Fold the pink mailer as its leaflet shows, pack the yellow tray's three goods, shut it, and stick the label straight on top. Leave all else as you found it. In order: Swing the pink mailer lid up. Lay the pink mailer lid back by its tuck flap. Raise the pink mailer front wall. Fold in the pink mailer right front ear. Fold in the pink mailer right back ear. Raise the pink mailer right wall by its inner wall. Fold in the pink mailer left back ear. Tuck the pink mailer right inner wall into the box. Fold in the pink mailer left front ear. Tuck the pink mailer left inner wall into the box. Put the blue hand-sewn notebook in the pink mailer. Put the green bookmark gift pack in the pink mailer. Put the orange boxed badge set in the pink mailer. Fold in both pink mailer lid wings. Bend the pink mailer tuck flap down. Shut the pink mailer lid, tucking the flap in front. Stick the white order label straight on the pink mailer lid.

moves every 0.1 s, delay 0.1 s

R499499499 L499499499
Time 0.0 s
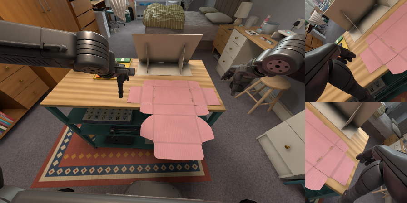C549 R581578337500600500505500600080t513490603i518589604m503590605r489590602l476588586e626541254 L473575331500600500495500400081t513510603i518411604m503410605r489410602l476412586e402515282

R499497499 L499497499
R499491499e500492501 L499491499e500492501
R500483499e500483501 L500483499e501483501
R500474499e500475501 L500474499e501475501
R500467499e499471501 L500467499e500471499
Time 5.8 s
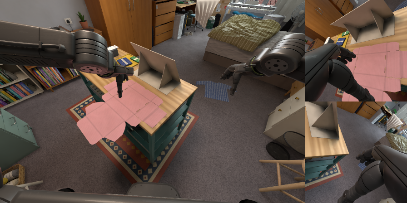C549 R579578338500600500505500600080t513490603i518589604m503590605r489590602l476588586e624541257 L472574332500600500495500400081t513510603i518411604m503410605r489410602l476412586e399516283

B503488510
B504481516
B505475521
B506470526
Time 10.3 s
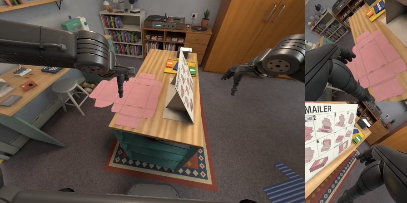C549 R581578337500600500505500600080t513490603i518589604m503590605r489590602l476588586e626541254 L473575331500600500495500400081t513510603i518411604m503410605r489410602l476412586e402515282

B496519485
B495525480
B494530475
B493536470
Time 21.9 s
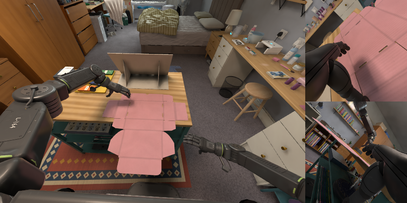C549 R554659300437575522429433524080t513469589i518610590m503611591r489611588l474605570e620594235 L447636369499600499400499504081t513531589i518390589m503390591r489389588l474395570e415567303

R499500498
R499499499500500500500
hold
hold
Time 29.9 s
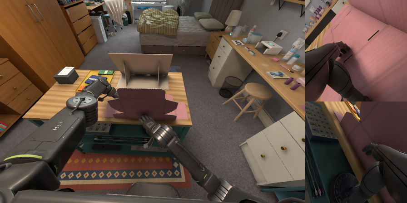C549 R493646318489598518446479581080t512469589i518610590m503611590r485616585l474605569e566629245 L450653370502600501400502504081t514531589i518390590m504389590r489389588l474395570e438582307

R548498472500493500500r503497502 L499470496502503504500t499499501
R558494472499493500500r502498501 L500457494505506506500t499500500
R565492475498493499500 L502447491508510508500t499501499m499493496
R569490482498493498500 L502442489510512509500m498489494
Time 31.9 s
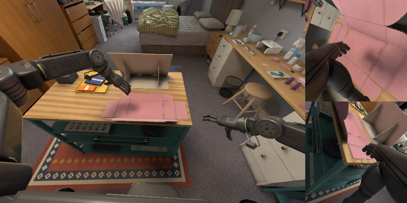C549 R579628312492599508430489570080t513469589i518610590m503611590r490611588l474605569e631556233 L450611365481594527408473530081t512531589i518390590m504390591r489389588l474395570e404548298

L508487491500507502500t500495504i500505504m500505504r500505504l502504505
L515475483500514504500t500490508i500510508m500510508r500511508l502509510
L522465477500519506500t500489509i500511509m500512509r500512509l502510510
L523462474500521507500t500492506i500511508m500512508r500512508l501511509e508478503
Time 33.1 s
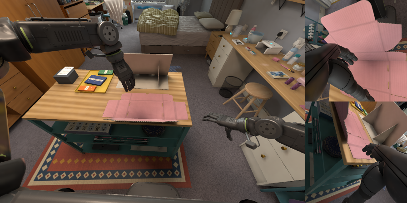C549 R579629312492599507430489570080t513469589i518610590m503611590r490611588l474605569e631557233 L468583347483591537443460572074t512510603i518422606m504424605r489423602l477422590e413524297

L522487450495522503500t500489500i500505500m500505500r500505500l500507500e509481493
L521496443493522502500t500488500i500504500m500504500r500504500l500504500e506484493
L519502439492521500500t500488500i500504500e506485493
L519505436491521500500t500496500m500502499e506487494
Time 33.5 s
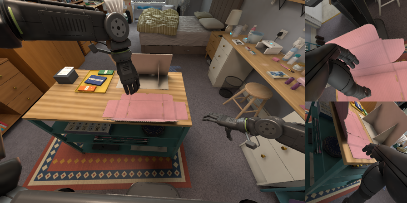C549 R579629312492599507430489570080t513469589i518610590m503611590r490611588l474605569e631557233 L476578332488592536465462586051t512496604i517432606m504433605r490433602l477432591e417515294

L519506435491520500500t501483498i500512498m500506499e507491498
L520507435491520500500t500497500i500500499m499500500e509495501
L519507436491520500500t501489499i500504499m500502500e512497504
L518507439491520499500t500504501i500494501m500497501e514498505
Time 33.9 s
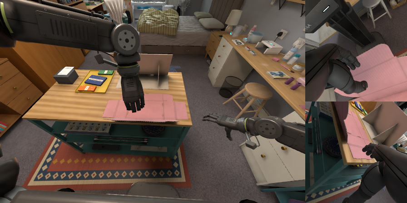C549 R579629312492599507430489570080t513469589i518610590m503611590r490611588l474605569e631557234 L483580312495595530486470594030t513482604i517441605m504438605r490435602l477433591e419511293

L513505455493514499500
L506503474496508499500
Lm500499500
hold
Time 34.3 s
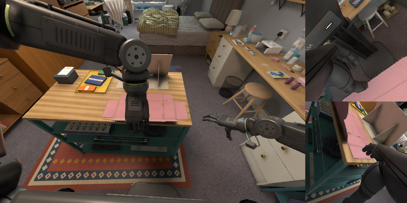C549 R579629312492599507430489570080t513469589i518610590m503611590r490611588l474605569e631557234 L488581296500597524502476597038t513485605i518435606m504435606r490435602l477433591e423510294

hold
hold
hold
L500512507
L500524515
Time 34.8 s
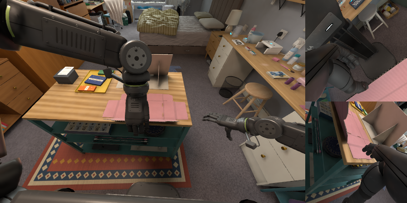C549 R579629312492599507430489570080t513469589i518610590m503611590r490611588l474605569e631557233 L488582296501597523503477597039t513486605i518435606m504435605r490435602l477433591e423511294

L500531519
L500530519e509515513
L499527516
R499499499 L499523514
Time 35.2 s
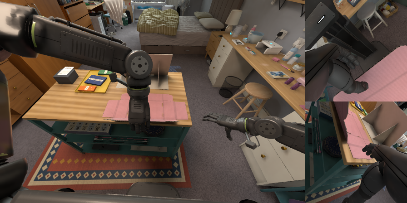C549 R579629312492599507430489570080t513469589i518610590m503611590r490611588l474605569e631557233 L488590301501598522503478597039t513486605i518435606m504435605r490435602l477433591e425515298

L499516509
hold
hold
hold
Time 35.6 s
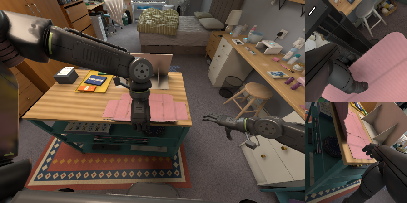C549 R579629312492599507430489570080t513469589i518610590m503611590r490611588l474605569e631557233 L488596305501597522503478597039t513486605i518435606m504435605r490435602l477433591e426519300

hold
Lt500496500i500503500m500503500r500503500l500504500
Lt500494500i500506500m500505500r500505500l500506500
Lt500494500m500505500r500505500l500506500
Lt500494500i500506500m500505500r500505500l500506500
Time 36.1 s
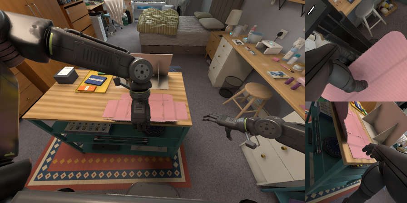C549 R579629312492599507430489570080t513469589i518610590m503611590r490611588l474605569e631557233 L488596305501597523503477597031t513482605i518439606m504438605r490438602l477437591e426519300

Lt500494500i500506500m500505500r500505500l500505500
Lt500494500i500506500m500505500r500505500l500505500
Lt500495500i500506500m500505500r500505500l500505500
Lt500494500i500506500m500506500r500505500l500505500
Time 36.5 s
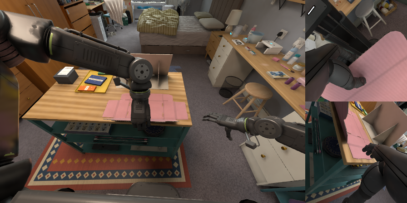C549 R579629312492599507430489570080t513469589i518610590m503611590r490611588l474605569e631557233 L488596305501597523503477597018t513475605i517446606m504444605r490444602l477443591e426519300

Lt500494500i500506500m500506500r500505500l500505500
Lt500494500i500506500m500506500r500505500l500505500
Lt500494500i500507500m500506500r500505500l500505500
Lt500494499i500507499m500506499r500505500l500505500
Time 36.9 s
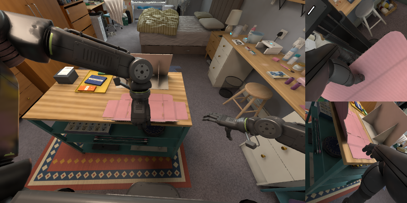C549 R579629312492599507430489570080t513469589i518610590m503611590r490611588l474605569e631557233 L488596305501597523503477597006t513470605i518452606m504450606r490449602l477449591e426519300

Lt500499499i500505499m500506499r500505500l501500500
Lt500491497i500505498m500501499r500508500l501500500
Lt501482493i499508497m500501499r500507500l501501500
Lt503474488i499511495m500503497r501503498l500501500
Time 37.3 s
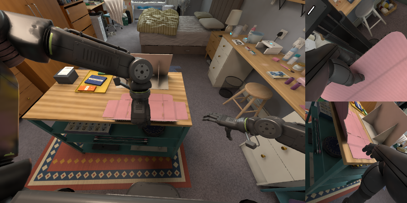C549 R579629312492599507430489570080t513469589i518610590m503611590r490611588l474605569e631557233 L488596305501597523503477597000t513469605i518457606m504455605r489456603l477451592e426519300

L502500499500499500500t503473488i499512495m500505498r501506497
L514498497500492500500l500502500
L529497495500484500500t503475489r501505498e522496505
L541497492500477500500i497513494r501506497e530494505
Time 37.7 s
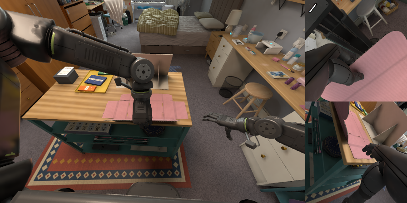C549 R579628312492599507430489570080t513469589i518610590m503611590r490611588l474605569e631557233 L491596305500597523499477597000t513467605i520457606m503456605r489456603l477452592e428519301

L546498490500474500500m501504497l500502499e530499507
L546499490500473499500e528505508
L545499491500474499500
L544500492499473498500e525508507
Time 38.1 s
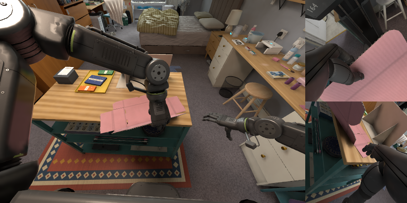C549 R579629312492599507430489570080t513469589i518610590m503611590r490611588l474605569e631557233 L505596302492597522473476593000t513467605i519456606m504456604r489456603l477453591e437518303

L543500493499473498500e523512508
L541499496500473498500e519516509
L539499499500473498500e518517509
L537499504499473498500e518513506
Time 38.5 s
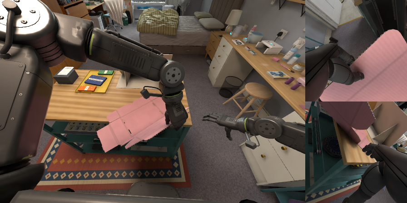C549 R579629312492599507430489570080t513469589i518610590m503611590r490611588l474605569e631557233 L519596301487597519447477581000t513466605i519456606m504456604r489457602l477454591e445520305

L535499509499473498500
L532500516499474498500
L529499522499474497500
L526500529499473497500i497515493m500504498e513511504
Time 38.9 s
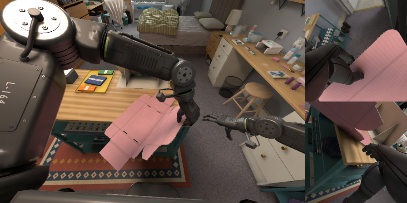C549 R579628312492599507430489570080t513469589i518610590m503611590r490611588l474605569e631557233 L530595304483598513425478562000t514466605i519455606m504456604r489457602l477454591e451523306

L522500535499473497500
L519500541500473497500
L516500544500473497500
L513500547500473497500e512505501
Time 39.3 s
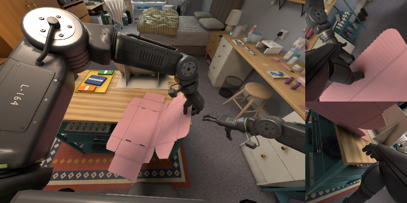C549 R579628312492599507430489570080t513469589i518610590m503611590r490611588l474605569e631557233 L537595315482598507409481538000t515466605i521456606m504456604r489458602l477454591e456526307

L509500548501473497500t500476488i496516492m500503499r502505498e511505501
L505499549501474497500e508510503
L502499547501475497500e505512503
L500499534501482498500t501477489i500516494r500504498e503511503
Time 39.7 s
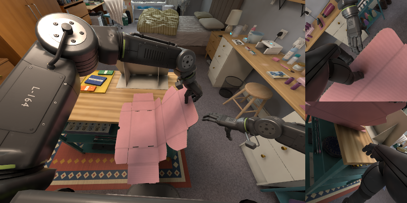C549 R579629312492599507430489570080t513469589i518610590m503611590r490611588l474605569e631557233 L541596330483599501402483509000t514466604i516455606m504456604r490459602l477454591e459528308

Le502507502
hold
hold
hold
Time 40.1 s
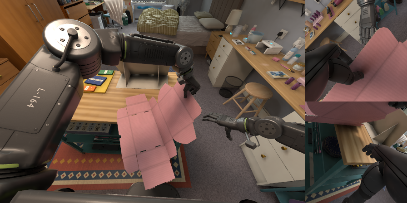C549 R579629312492599507430489570080t513469589i518610590m503611590r490611588l474605569e631557233 L541595337484599499401484497000t514466604i514455606m504457604r490460601l477454591e460530308

hold
hold
L498500500t500477489i503516493
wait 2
L496500515500491498500
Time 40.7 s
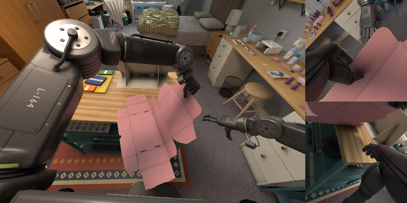C549 R579629312492599507430489570080t513469589i518610590m503611590r490611588l474605569e631557233 L541595337484599500401484497000t514465604i514455606m504457604r490460601l477454591e460530308

L493500530500483497500
L490500543501477497500t499477489i502517493e504504501
L487500548501475497500e503508502
L483499550502474497500e501510503
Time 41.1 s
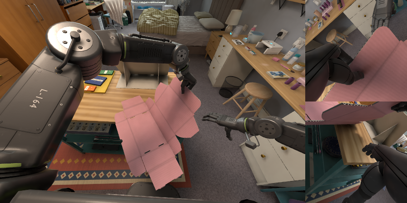C549 R579629312492599507430489570080t513469589i518610590m503611590r490611588l474605569e631557233 L539596347486599496403485480000t514466604i517455606m504456604r490460601l477454591e460532309

L480499551502473497500e500512503
L476500552503473497500t496477489i497515493r501502499e501511503
L473500554503473497500e503512502
L470500555503474497500e503518503
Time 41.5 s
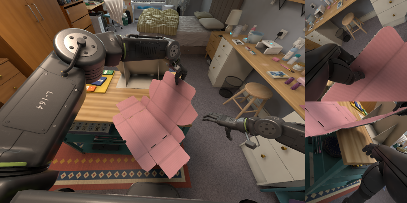C549 R579629312492599508430489570080t513469589i518610590m503611590r490611588l474605569e631557233 L533596363490599494413488452000t516467605i522456606m504457604r490459602l477454591e460535309

L467499554503474497500i493513494m500501499e504521504
L464499552503474498500e504527504
L461499549503474498500e506527504
L458500543502473499500i497515493m500503499e505525502
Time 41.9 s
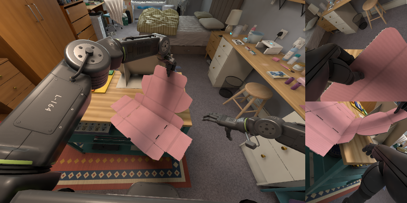C549 R579629312492599507430489570080t513469589i518610590m503611590r490611588l474605569e631557233 L523595381494600494430491429000t514466605i519455606m504455604r490457602l477454591e461540310

L456501536502473500500e503519502
L454501528501473500500
L455501521501475500500
L466500513501482500500
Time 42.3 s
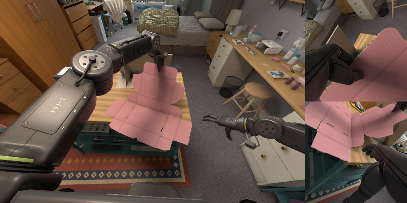C549 R579629312492599507430489570080t513469589i518610590m503611590r490611588l474605569e631557233 L510595393497600493454492411000t514466605i519455606m504456605r490457602l477454591e461547311

hold
hold
L497499499501498500500t497477489r501505497
L499500499501499500500
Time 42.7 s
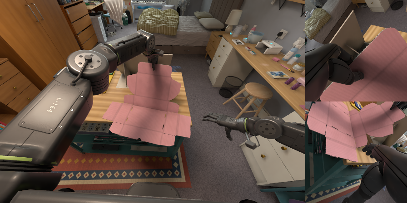C549 R579629312492599507430489570080t513469589i518610590m503611590r490611588l474605569e631557233 L503595395497600493465492406000t514466605i519455606m504456605r490457602l477454591e459547312

hold
hold
hold
L489499499501497500500
L479499500501494500500
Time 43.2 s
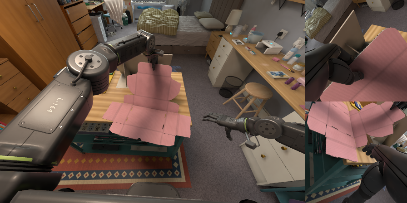C549 R579629312492599507430489570080t513469589i518610590m503611590r490611588l474605569e631557233 L503596396497600493466492406000t514466605i519455606m504456605r490457602l477454591e459547312

L468499501501491500500t496477489r500504498l502500500
L463500502501490500500
L463500501501490499500l499500500
L467500501500491500500
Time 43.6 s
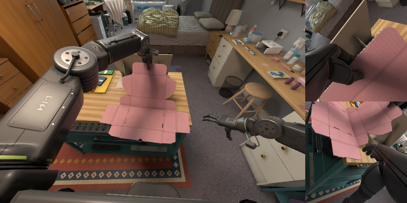C549 R579629312492599507430489570080t513469589i518610590m503611590r490611588l474605569e631557233 L494595396498600493475493403000t514466605i519455606m504456605r490457602l479454591e452545312

L477500499500494500500i497516493r501505498l499499500
L486500499
Le499496499
hold
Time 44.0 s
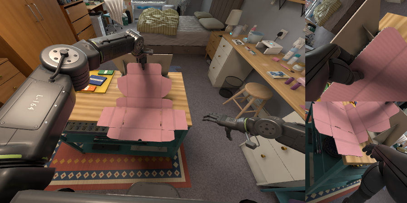C549 R579629312492599507430489570080t513469589i518610590m503611590r490611588l474605569e631557233 L487595397499600492482492402000t514466605i521455606m504456605r490457602l477453591e446543312

hold
hold
hold
L499500499
L500500499i495517492m500502499r501505497
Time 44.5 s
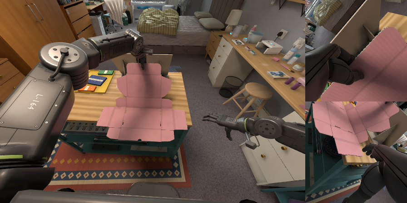C549 R579629312492599507430489570080t513469589i518610590m503611590r490611588l474605569e631557233 L487595397498600492482492402000t514466605i521455606m504456605r490457602l477453591e446542312

L503500498501502500500
L504500498501503500500
L506500497501504500500
L505500498
hold
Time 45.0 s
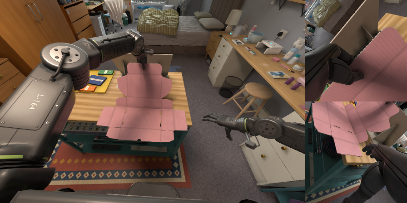C549 R579629312492599507430489570080t513469589i518610590m503611590r490611588l474605569e631557233 L488595396498600493480492402000t514466605i519455606m504456605r490457602l477453591e446542312

hold
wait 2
Lt498488496i498509497m500501500r500502499
Lt501500500i500501500m500501500r500501500
Lt500501500i500499500m500499500r500499500l500499500
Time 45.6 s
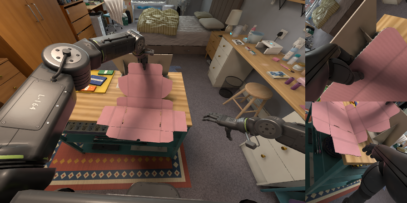C549 R579629312492599507430489570080t513469589i518610590m503611590r490611588l474605569e631557233 L489595396498600493479492403000t514467605i519455606m504455605r490457602l477453591e447543312

Lt500501500i500499500m500498500r500498500l500498500
Lt499501499i500498499m500497499r500497500l500497500
Lt499502499i500498499m500496500r500497500l500496500
Lt499508499i500490499m500491500r500492500l500492500
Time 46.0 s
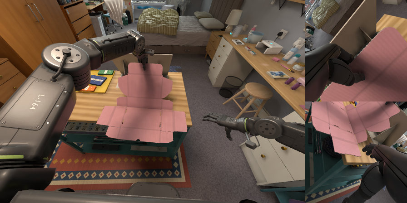C549 R579629312492599507430489570080t513469589i518610590m503611590r490611588l474605569e631557233 L489596396498600493478493403004t514469605i519452606m504453604r490455602l477450591e447543312

Lt498515500i500484499m500486501r500491500l499488501
Lt499517500i499482499m500485501r500487500l500486500
Lt499517500i499484500m500483501r500484501l499481500
Lt500517500i499485500m500482500r500481501l500483499
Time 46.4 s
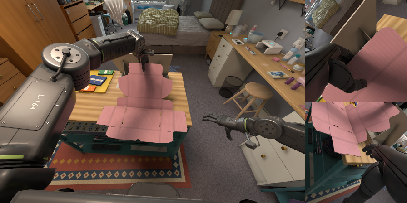C549 R579629312492599507430489570080t513469589i518610590m503611590r490611588l474605569e631557233 L489596396498600493478493403034t513484605i519436605m504438605r490443602l477436592e447543312

Lt500518500i499484500m500480499r500478500l500485497
Lt500518499i499483499m500481499r500479500l501489495
Lt500518497i500483497m500481497r500482498l500488493
Lt500517493i500484493m500483494r500481493l500485491
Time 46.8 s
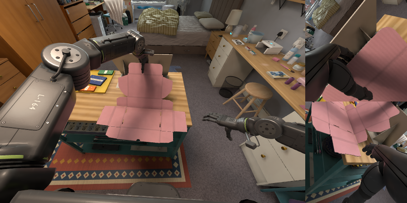C549 R579629312492599507430489570080t513469589i518610590m503611590r490611588l474605569e631557233 L489596396498600493478493403078t512506604i518415605m504414605r490417603l477418589e447543312

Lt500517491i500483490m500483491r500484492l497480485
Lt498516489i500484489m500486490r500481488l497482484
Lt500512491i500487490m500488491l497488488
Li500493494r500491493
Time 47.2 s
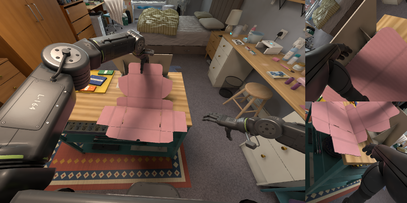C549 R579629312492599507430489570080t513469589i518610590m503611590r490611588l474605569e631557233 L489596396498600493478493403081t512524596i518397596m504396597r490398595l476400576e447543312

Lt501503496
hold
hold
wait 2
R499503495500502499500 L499493499
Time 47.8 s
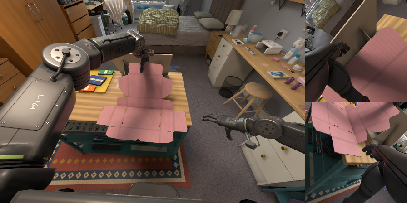C549 R579629312492599507430489570080t513469589i518610590m503611590r490611588l474605569e631557233 L489596396498600493478493403081t513531589i518390590m504389591r489389588l474395570e447543312

R498511490498506498500 L499483500
R496518484497509497500 L499472500
R495522480497511497500 L499467500
R495518483498510498500 L498466490
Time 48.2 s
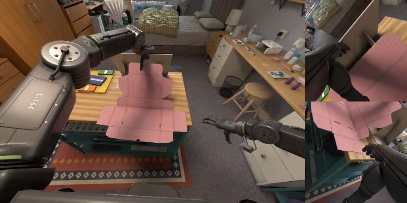C549 R579633309495600506434492575080t513469589i518610590m503611590r490611588l474605569e631556233 L489590397498600493478493403081t513531589i518390590m504389591r489389588l474395570e447541311

R496511488 L497469474
L495476455
L494485441499501500500e450463482
L497498434496501500500e458470482
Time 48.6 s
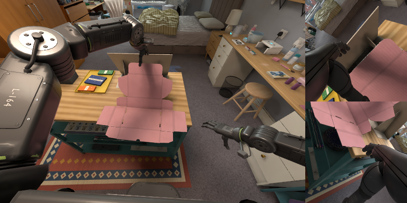C549 R578636305496600505440494579080t513469589i518610590m503611590r490611588l474605569e631556233 L489581389498600494478494403081t513531589i518390590m504389591r489389588l474395570e440533309

L502515435492500501500e472482487
L507530440488500502500e486494494
L511540445486500503500e496502500
L513545447484500503500e502508504
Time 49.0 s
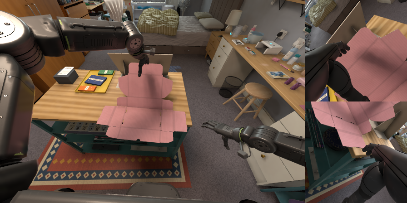C549 R578636305496600505440494580080t513469589i518610590m503611590r490611588l474605569e631556233 L490586369497599487478486403081t513531589i518390590m504389591r489389588l474395570e429525305

R499499499500500499500 L513547448484500503500e506511506
L513548449484500503500e509513507
L513550451485500503500
R499499499 L513553455486500503500
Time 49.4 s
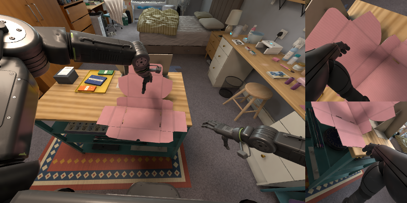C549 R578636305497600504440495579080t513469589i518610590m503611590r490611588l474605569e631556233 L495601352493595470479469407081t513531589i518390590m504389591r489389588l474395570e430528306

L512556460488500503500
L511560464488500503500
L510561467489500502500e519533511
L508551473491500501500e518529509
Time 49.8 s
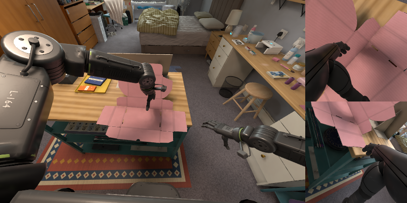C549 R578636305497600504440495580080t513469589i518610590m503611590r490611588l474605569e631556233 L499619339490590457480456412081t513531589i518390590m504389591r489389588l474395570e434535309

L505532482
L502515491
hold
L499501499500500500500
